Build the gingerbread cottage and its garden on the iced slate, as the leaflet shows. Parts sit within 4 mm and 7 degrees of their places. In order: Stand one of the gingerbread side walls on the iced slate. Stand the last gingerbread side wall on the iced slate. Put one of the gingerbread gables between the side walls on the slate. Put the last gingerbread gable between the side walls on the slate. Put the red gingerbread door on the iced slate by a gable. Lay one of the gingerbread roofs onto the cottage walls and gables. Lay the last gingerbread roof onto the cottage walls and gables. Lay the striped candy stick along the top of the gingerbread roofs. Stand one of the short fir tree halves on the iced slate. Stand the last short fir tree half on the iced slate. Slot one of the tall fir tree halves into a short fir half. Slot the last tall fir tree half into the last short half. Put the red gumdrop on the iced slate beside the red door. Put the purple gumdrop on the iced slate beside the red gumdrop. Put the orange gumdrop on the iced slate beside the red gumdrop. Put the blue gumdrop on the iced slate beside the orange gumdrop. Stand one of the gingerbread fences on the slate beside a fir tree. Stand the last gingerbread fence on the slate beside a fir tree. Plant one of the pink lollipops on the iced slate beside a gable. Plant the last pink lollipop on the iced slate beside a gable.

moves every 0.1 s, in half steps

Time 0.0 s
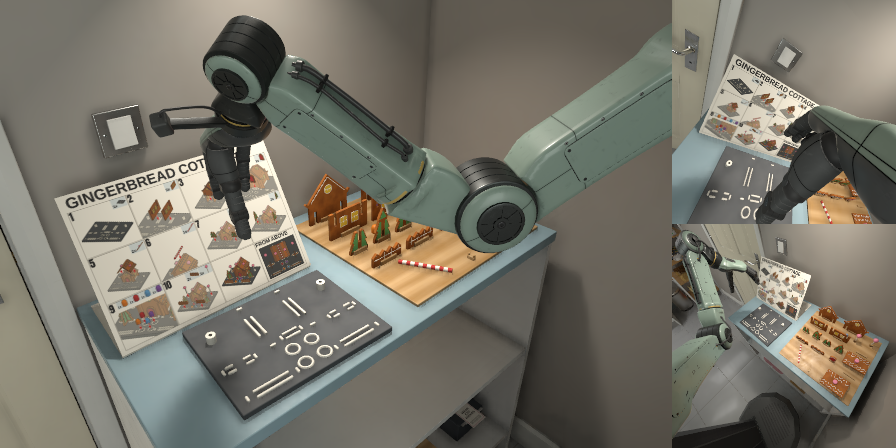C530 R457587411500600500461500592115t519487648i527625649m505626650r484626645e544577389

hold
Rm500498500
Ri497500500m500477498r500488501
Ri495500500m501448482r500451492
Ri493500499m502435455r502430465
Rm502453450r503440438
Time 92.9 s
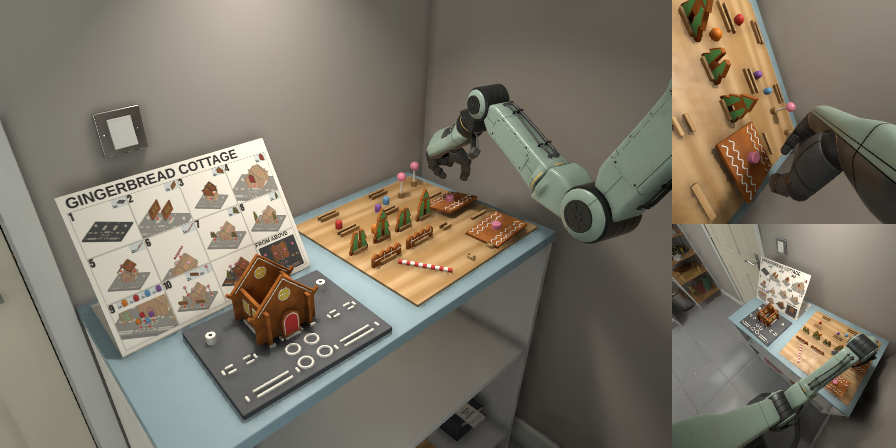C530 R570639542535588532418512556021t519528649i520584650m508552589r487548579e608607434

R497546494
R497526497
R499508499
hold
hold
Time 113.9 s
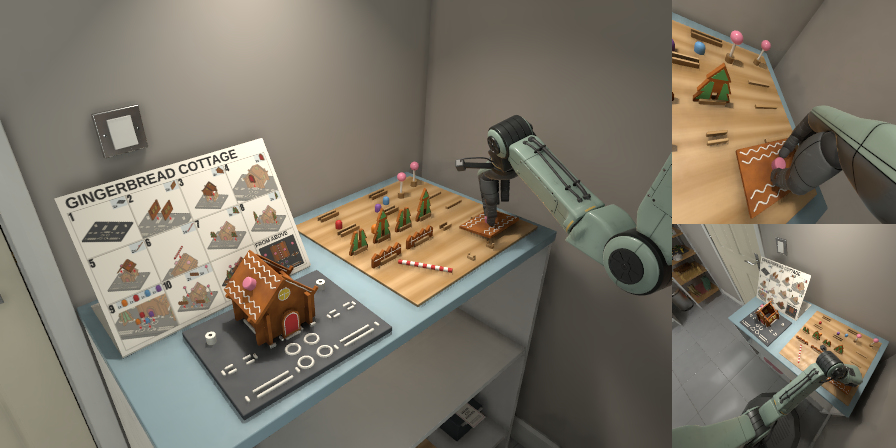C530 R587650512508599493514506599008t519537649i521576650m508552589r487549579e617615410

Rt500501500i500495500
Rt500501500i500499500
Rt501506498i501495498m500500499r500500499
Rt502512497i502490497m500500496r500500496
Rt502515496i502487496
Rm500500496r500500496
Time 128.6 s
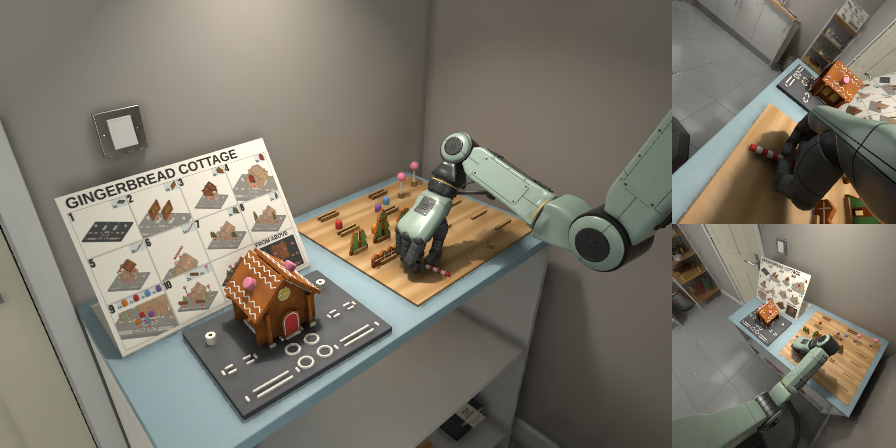C530 R541659470500600500422500437000t522543628i525568630m508552587r487548577e607611422

Rm500500496r500500496
Rm500500496r500500497
Rm500500496r500500497
Rm500500496r500500497
Rm500500496r500501497
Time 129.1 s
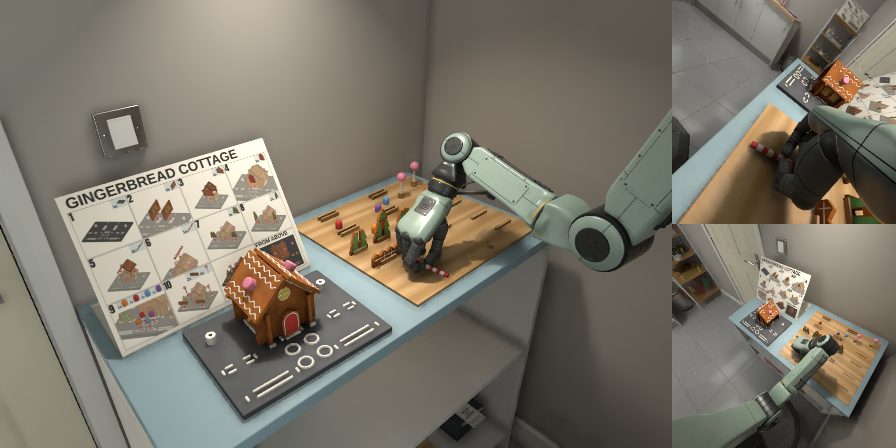C530 R541659470500600500422500437000t522543627i525567630m508552581r487549572e607611422

Rm500501497r500501497
hold
Rt500502500m500501499r500501498
hold
hold
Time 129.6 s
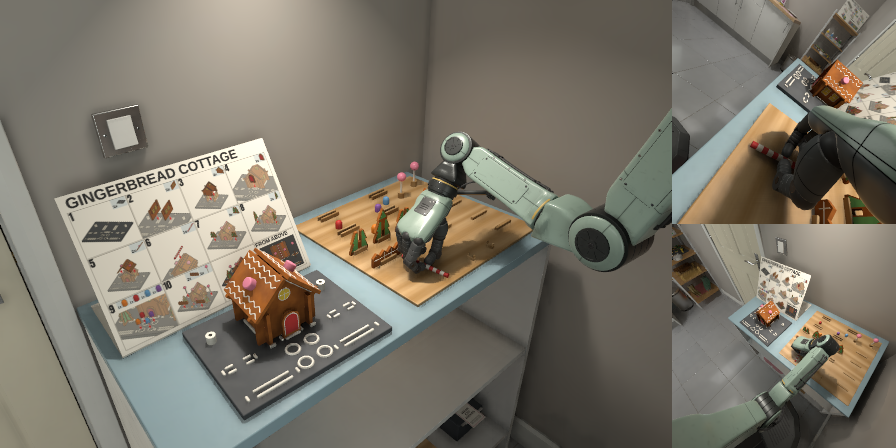C530 R541659470500600500422500437000t522543628i525567630m508553578r487550569e607611422

R500480500
R499460499
R487444493
R473436487
R448442475500502500500
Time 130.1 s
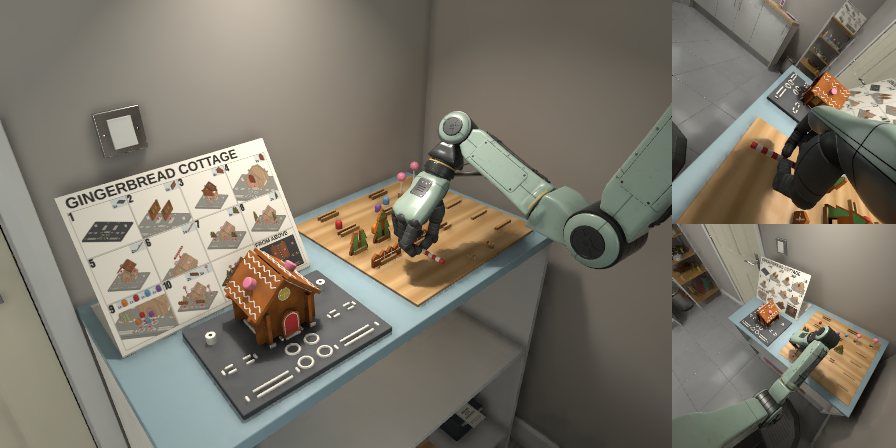C530 R536646468500600501422500437000t522544628i525567630m508553578r487550569e605610423

R427456461500504500500
R418464457499504499500
R415466457499506501500
R416470455
R416470455500504503500
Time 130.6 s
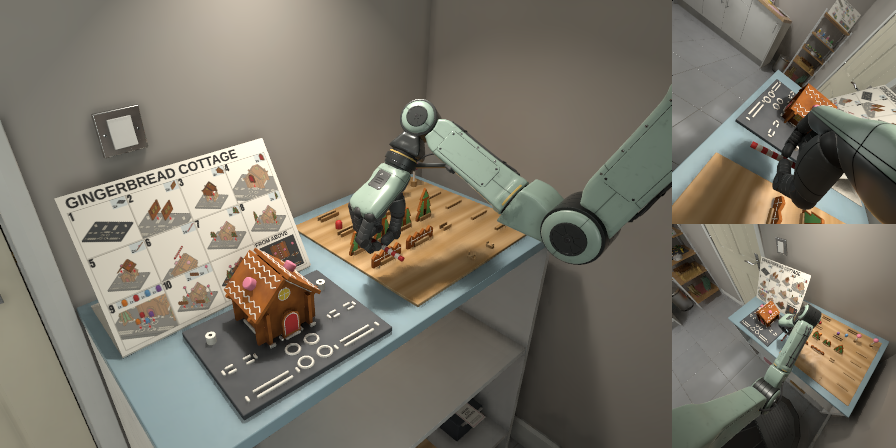C530 R514636456501600500420501440000t522544628i525567630m508553578r487550569e595608423

R415468457499506501500
R413468455499506501500
R413470455501504501500
R415470457501504501500
R416468455500506503500
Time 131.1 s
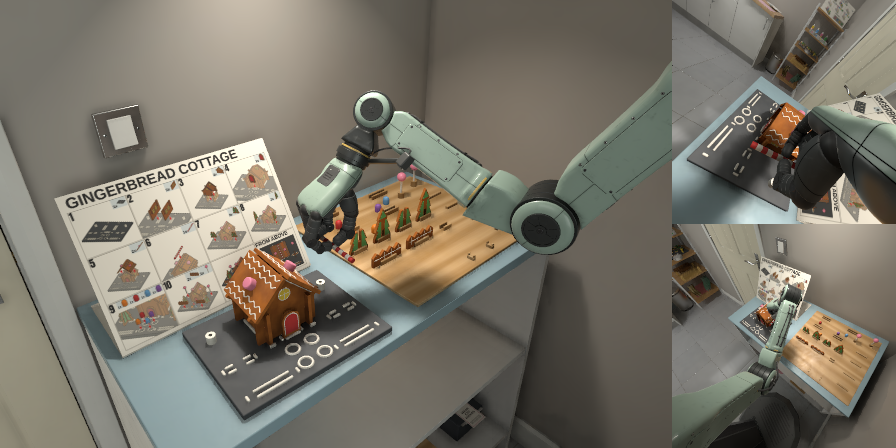C530 R490628444501600501417501444000t522544628i525567630m508553578r487550569e581602423

R416468455
R416468458500504503500
R418470460500506503500
R426474463
R439482467500504503500
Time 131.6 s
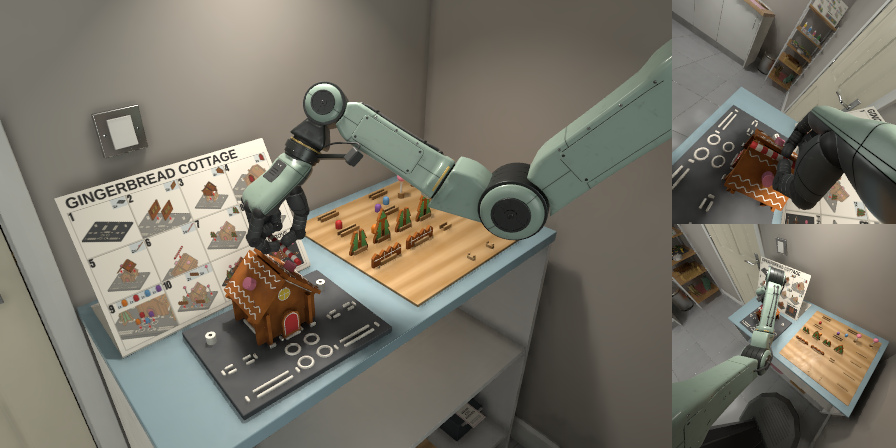C530 R468620433500600500415501448000t522544628i525567630m508553578r487550569e566593421

R459502481
R480520491
R494518500
R500508500500500500500
hold
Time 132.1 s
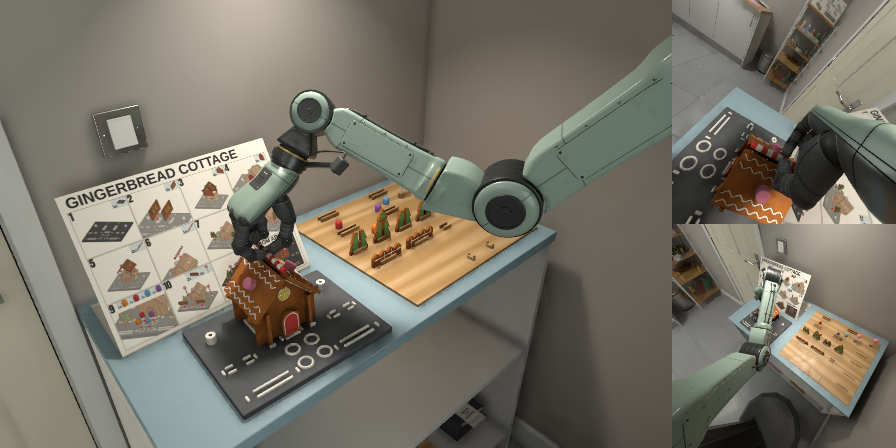C530 R464622431500600500414500449000t522544628i525567630m508553578r487550569e563591420

hold
hold
R501502501500504500500
R500506500500506500500
R500508500
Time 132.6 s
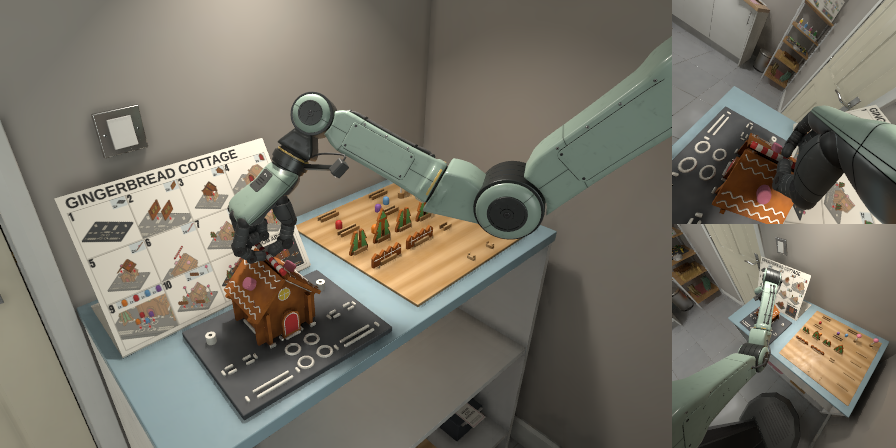C530 R464623431500600500413500451000t522544628i525567630m508553578r487550569e563592419

R500508500
R500508500
R500510500
R500510500
R500510500
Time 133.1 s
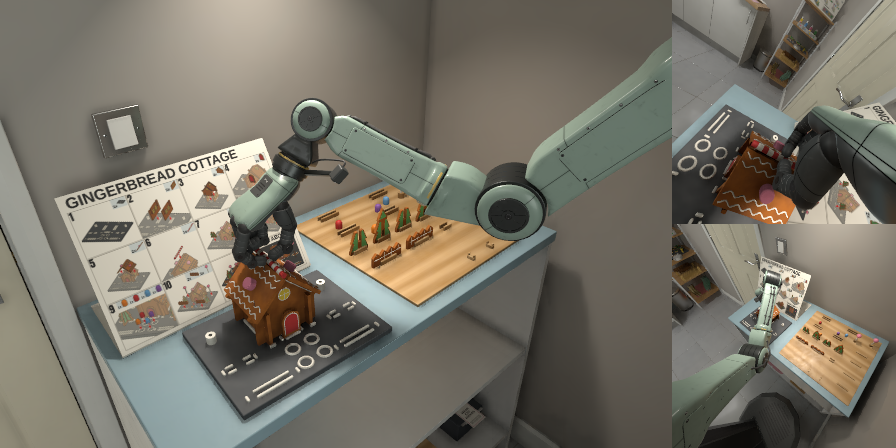C530 R464626431500600500413500451000t522544628i525567630m508553578r487550569e564592419

hold
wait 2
R500500500t500501500i500499500
Rt500499500i500501500
hold
Rt500498500i500501500
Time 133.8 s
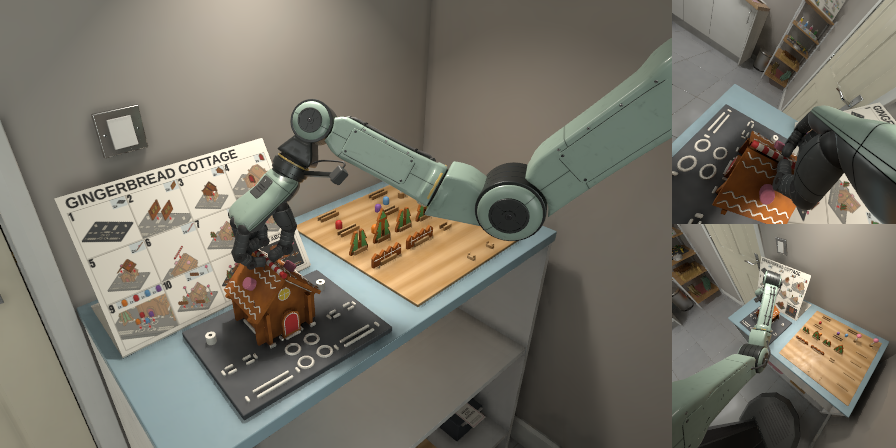C530 R463626431500600500413500451000t522543628i525568630m508553578r487550569e564592419

Ri500502500
Rt500496500i499503500
R500498500t500496500
R501486501t500496500
R501474501t500499501i499502500m500499505r500499505
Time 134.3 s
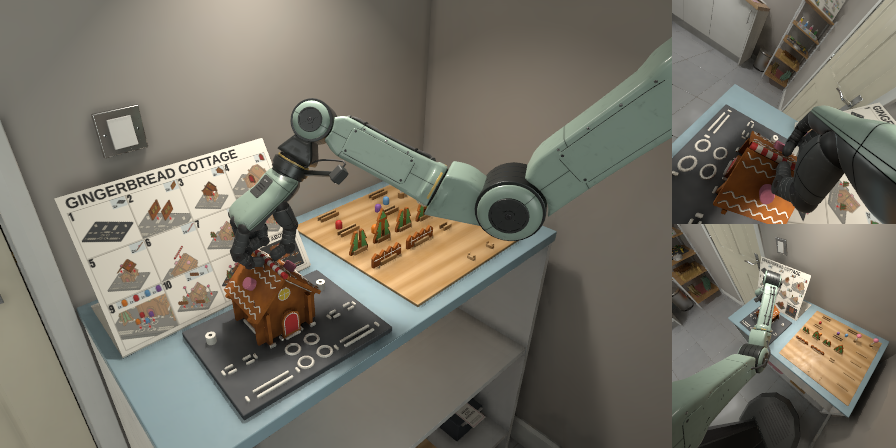C530 R464625431500600500413500451004t522539628i524571630m508553578r487550569e564592419

R500472500i500502500m500500507r500499507
R500476500m500500507r500499507
R500484500m500500506r500499506
hold
Rm500500503
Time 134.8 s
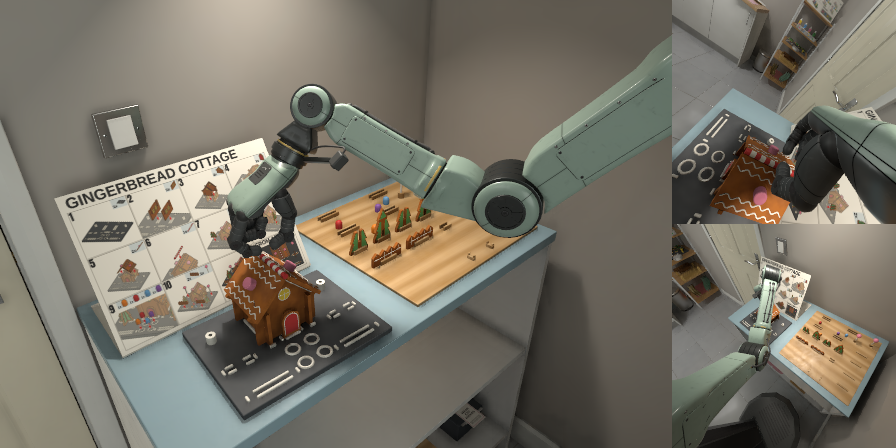C530 R464620431500600500413500451005t522539629i524573630m508552588r487548578e562591420

Rr500500501
Ri500501501
Rt501497505i498506507m500500501
Rt501483516i496521517
Rt501465520i496539518
Rt499457513i498539510
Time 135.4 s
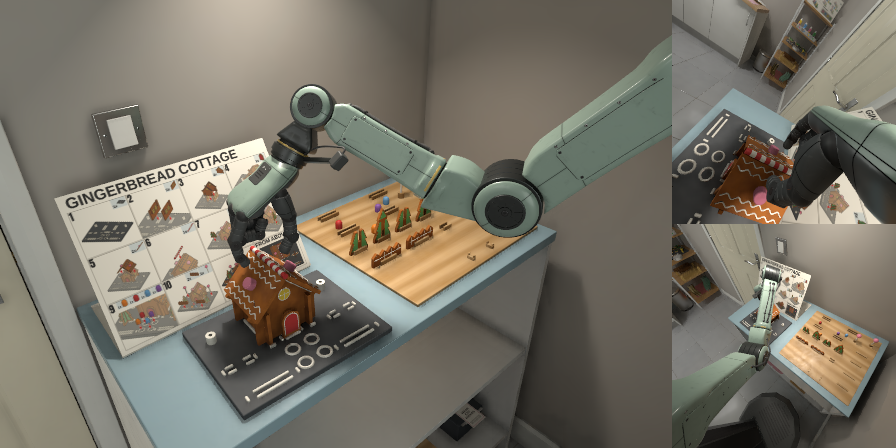C530 R464620431500600500413500451046t523514648i519605650m508552590r487548579e562591420

Rt499467504i500529501
Rt497482499
Rt498493498
Rt498497499
hold
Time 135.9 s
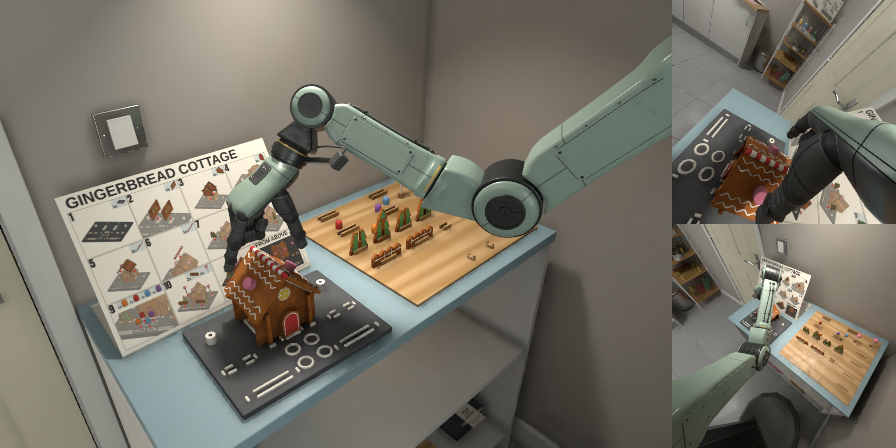C530 R464620431500600500413500451082t520487647i520625648m508552590r487548579e562591420

hold
hold
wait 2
R501482501500502500500t500502501i500492502
R506466506500504500500t500506501i500489501
R518464519501510501500t500509501i500487501
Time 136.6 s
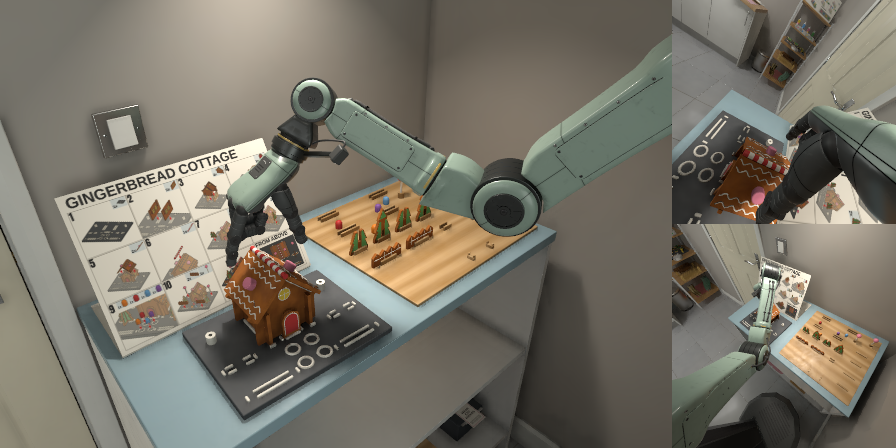C530 R464616432500600501412500452076t520489648i520617650m508552590r487548579e562591420

R532474533503518500500t500510501i500489500
R544492546503524500500t500510500i500489500
R551506556504530502500t500510500i500489500
R555516561506532500500t500511500i500489500
R555516561506532500500t499511500i499489500
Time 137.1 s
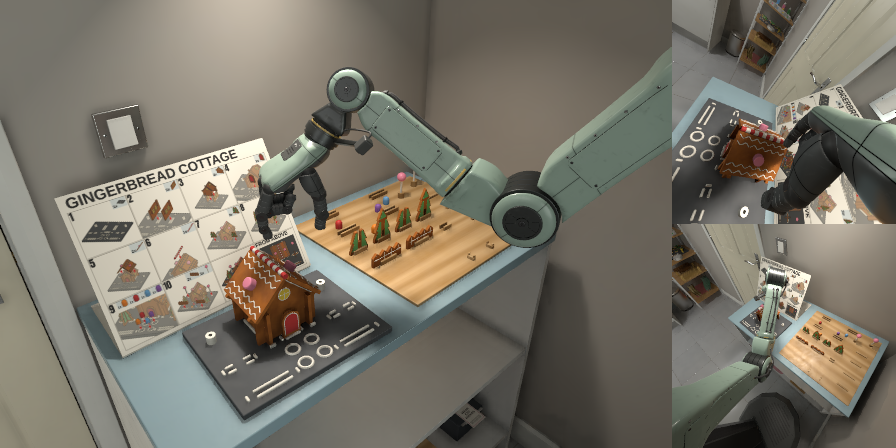C530 R476615445499600504403500474051t520506649i520599650m508552590r487548579e572598421

R554516559506532500500t500511500i500489500
R554518559506532500500t500510500i500489500
R555518561504530499500t500510500i500489500
R555516561504530499500t500510500i501489500
R552516561506532500500t500510500i501489500
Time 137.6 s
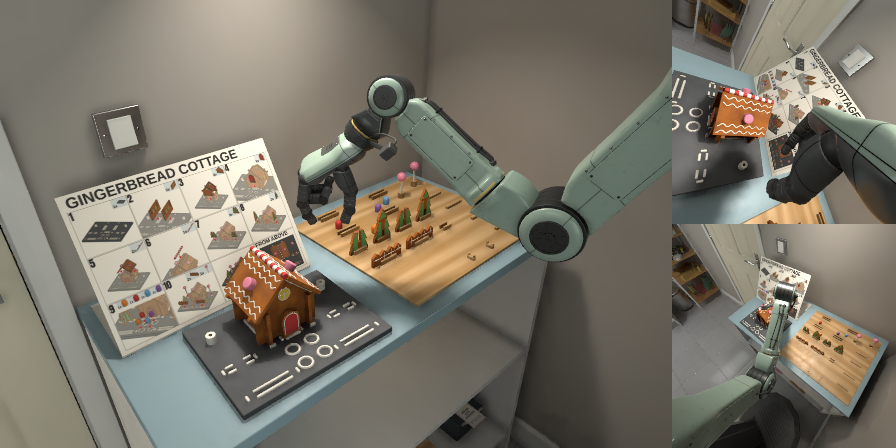C530 R491619461501600508400500504027t519522649i520582650m508552590r487548579e584604420

R554518559507532499500t500510500i500495500
R554516559507532499500t500511500i500495500
R554516559507532502500t500504500i500499500
R554516559506532500500t500503499i501493499m500500498r500500499
R554516559506532500500t500501500i500499500m499500500r500500501
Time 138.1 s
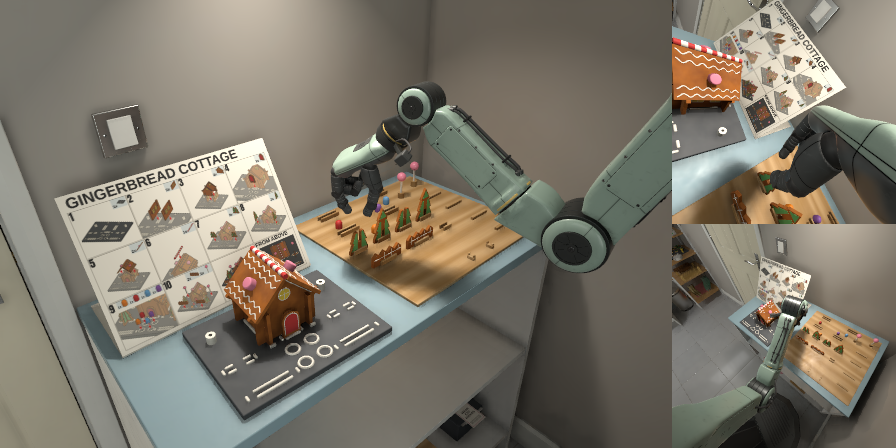C530 R507624478503599512406499535011t519533649i521574650m508552589r487548579e594609418

R552516561506532500500t500505500
R552518561507532499500m500500501r500500501
R554518559507530499500t500503499i500498499r500500499
R555516561506530500500t500502500i500501500r500500499
R555516561506532500500i500501500
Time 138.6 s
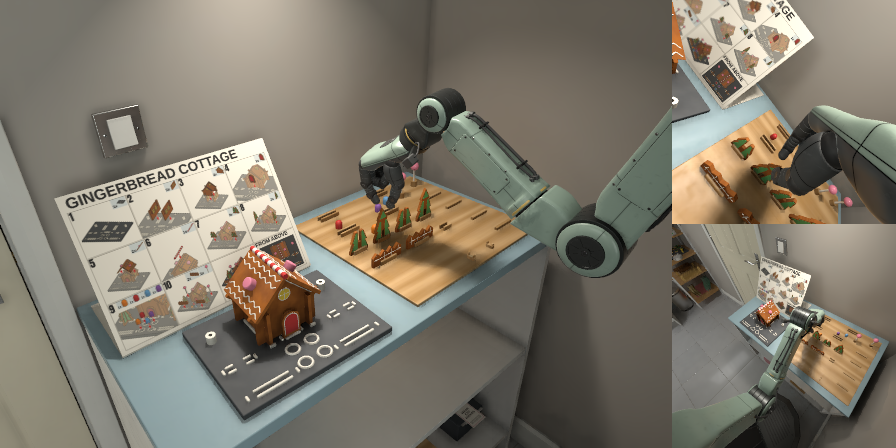C530 R522628495507599515421496561006t520538648i521573649m508552589r487548579e600611418

R552516561507532502500
R551516559507532499500r500500501
R548516556507530499500
R541518549506526500500
R533522538504520502500
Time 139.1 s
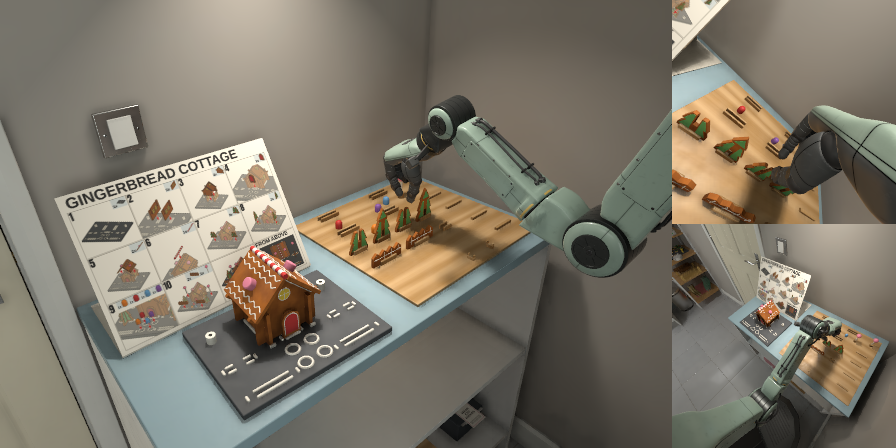C530 R536633510511598517441492580006t520538649i521574650m508552590r487548580e603611419

R518526522503512500500
R503530506501506499500
R497518500
hold
R500500500
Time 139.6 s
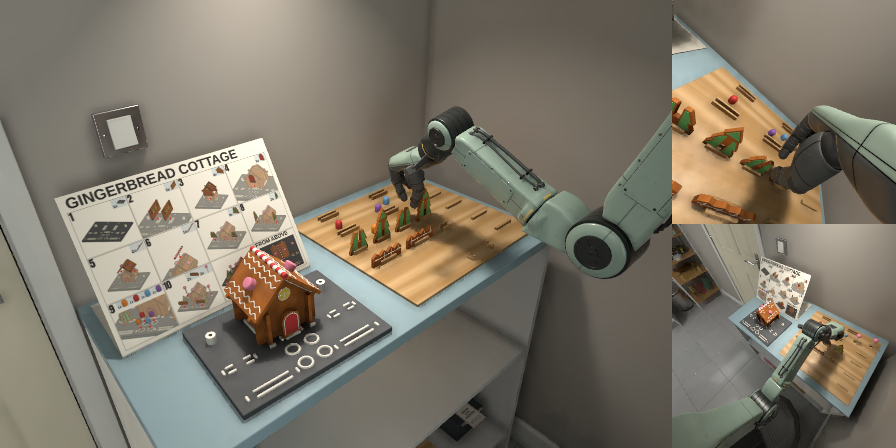C530 R538638513512598518446491584006t520538649i521574650m508552590r487548580e604612418

hold
R500502500
R496512498
R492522497503500500500
R490526496
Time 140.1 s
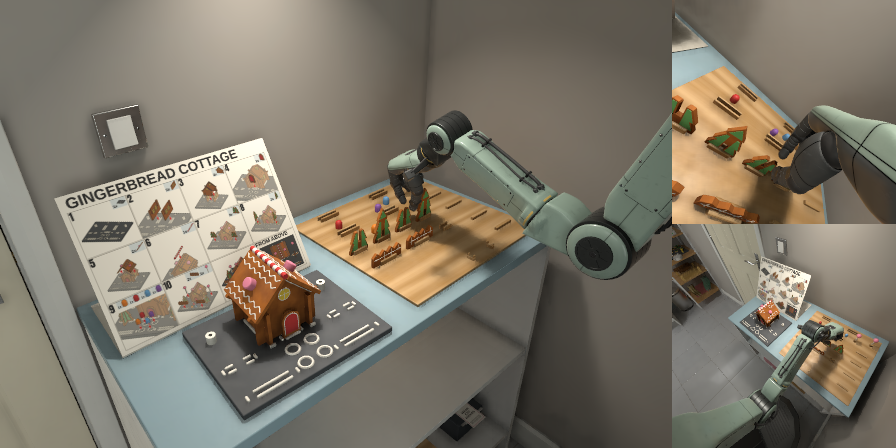C530 R537641513512598519446491584006t520538649i521574650m508552590r487548580e605612417

R490528496500500500500
R492526497
R492522497
R496512498
hold
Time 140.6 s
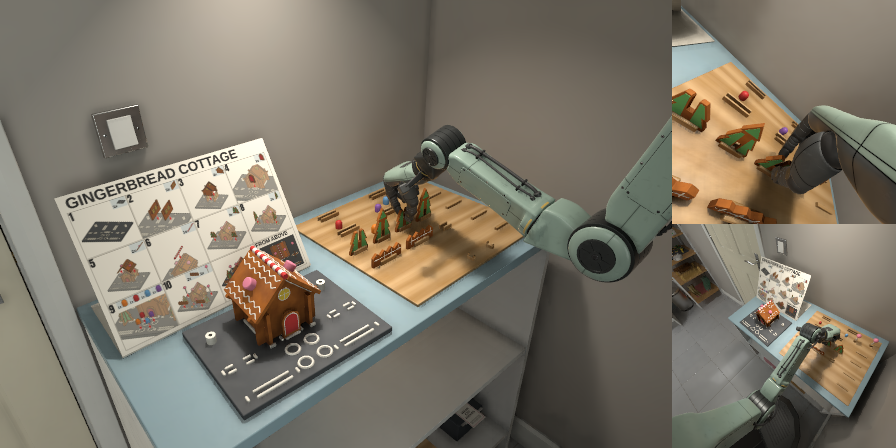C530 R535647512512598518446491584006t520538649i521574650m508552590r487548580e605612416

hold
Rt500502500i500499500
Rt500505500i500496501
Rt500505500
Rt500505500i501495500
Rt500505500i501493500
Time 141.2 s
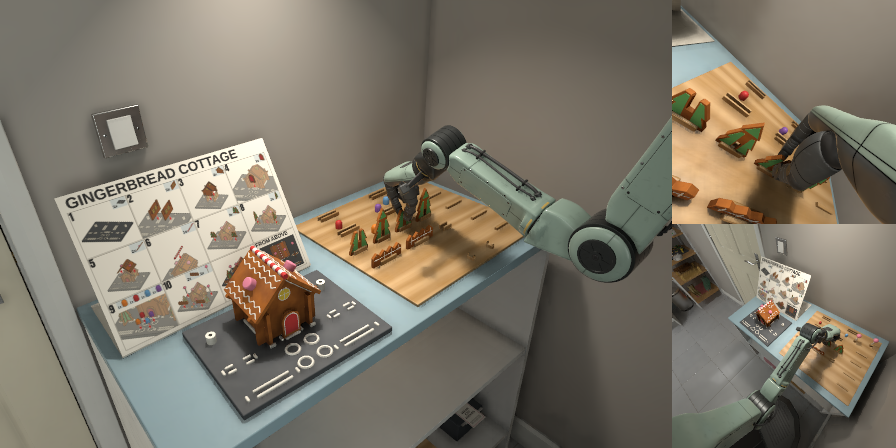C530 R535647512512598519446491584000t520543649i521570651m508552590r487548580e605612416

Rt500505500i501493500
Rt500505500i501493500
Rt500504499i501495498r500500499
Rt501508497i501492497m500500497r500500497
Rt501511496i501489496m500499496r500500496
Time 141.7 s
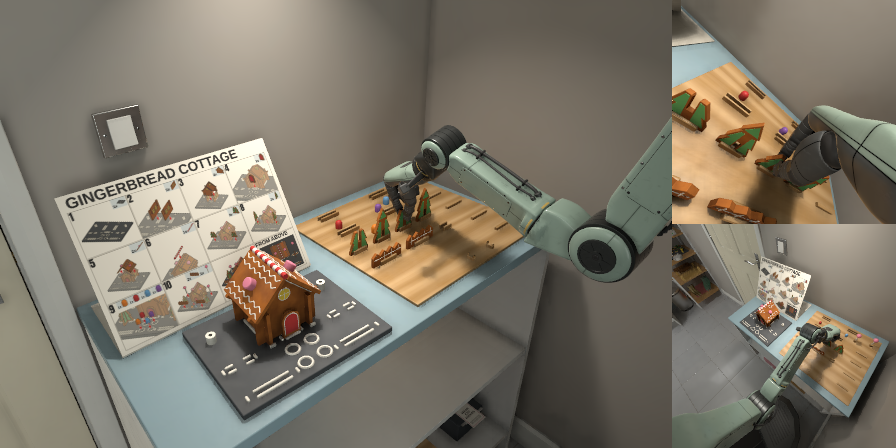C530 R535647512512598519446491584000t519546649i522566651m508552589r487548579e605612416

hold
Rt502511496i502488496m500500496r500500496
Rm500500496
Rm500500496r500500497
Rm500500496r500501497
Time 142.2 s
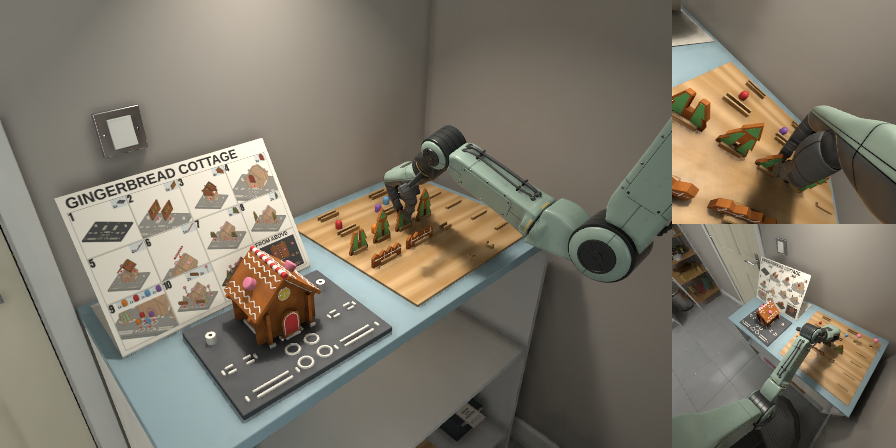C530 R535647512512598519446491584000t519546649i522565651m508552582r487548573e605612416

R499496499
R499480499m500500496r500501497
R500462497
R496446484m500501497r500501497
R489438469501500501500
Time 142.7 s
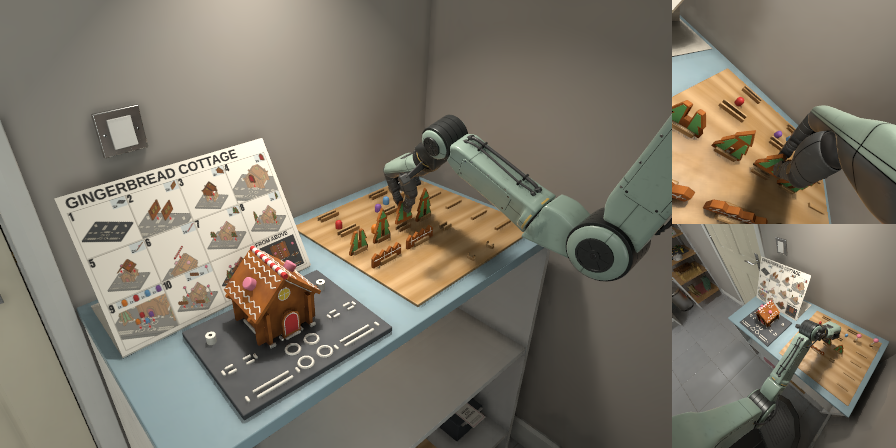C530 R535639511512598519446490584000t519546649i522565651m508552577r487550569e604612417

R480444444504502504500
R475458422504502504500m500501499r500502499
R470466410504502504500
R467470407504500504500
R467470407503500506500
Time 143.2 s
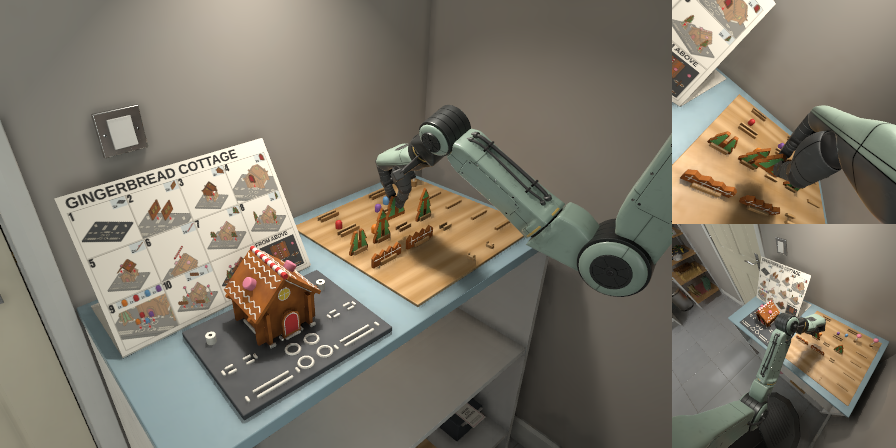C530 R527627490507597524448484584000t519546649i522565651m508554576r487552567e605614408

R468472409503502506500
R468470409504502507500
R466470409506500506500
R461470410504500504500
R457472411503502506500
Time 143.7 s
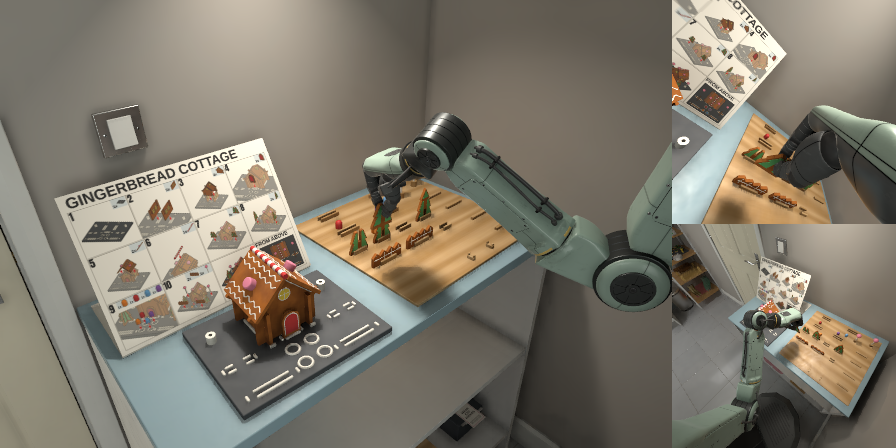C530 R517619466502596529450476583000t519546649i522565651m508554576r487552567e605614401

R454470414503502506500
R453470415503500506500
R448470417503500506500
R445470419506502506500
R443470422506502506500
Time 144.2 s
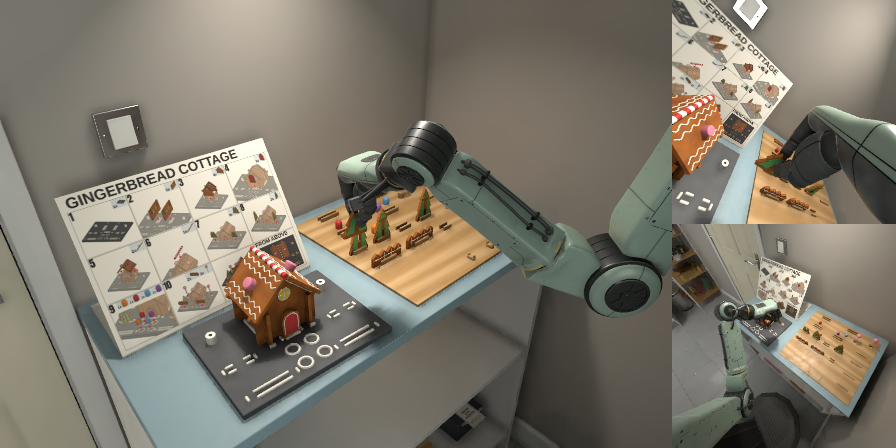C530 R503610443497594533453469583000t519546649i522565651m508554576r487552567e595612396

R440470425503500506500
R437470428503500506500
R435472429504500504500
R432472432506500506500
R430472432504500507500
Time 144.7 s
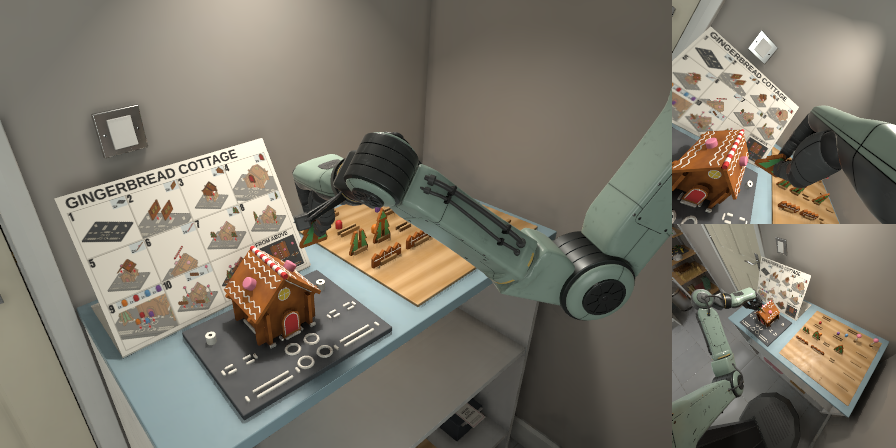C530 R485602424492592538455463581000t519546649i522565651m508554576r487552567e580606388

R430478432504500507500
R428486433504500507500
R430502435504500507500
R431520436504500507500
R438546443503500506500
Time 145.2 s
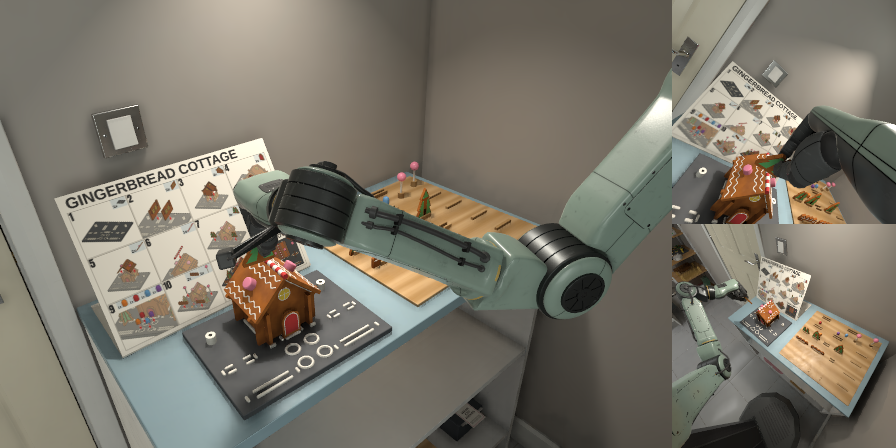C530 R465601406487590542458456580000t519546649i522565651m508554576r487552567e566596379

R450568453501500504500
R464584468501500504500
R478594480t503511497
R490600490500498503500
R496598496
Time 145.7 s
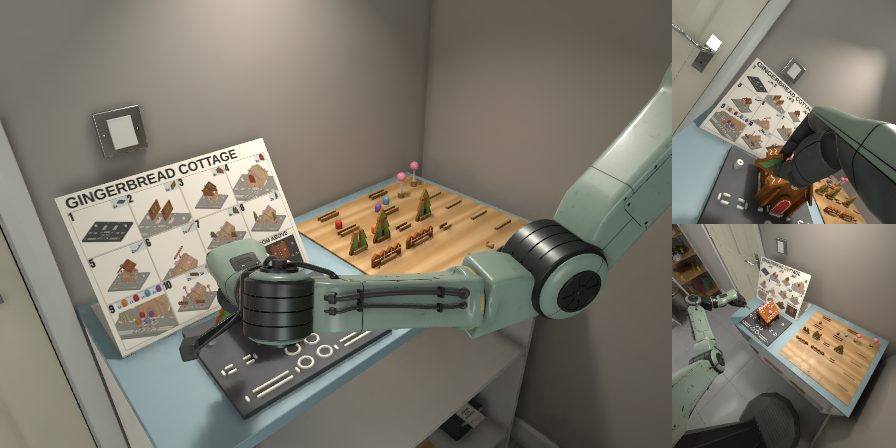C530 R456624397485588545460454579000t520546649i522565651m508554576r487552567e562593375

R500590500
R501576501
R501560501
R501542501
R501522501
